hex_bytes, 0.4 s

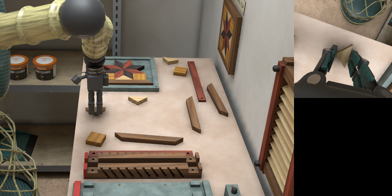R -151 973 1567, 1 100 0, -9 0 100, 44. Base. Camera 1005, 2 51 86, 100 -4 0

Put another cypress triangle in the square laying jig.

801807806800800800BDB800800800
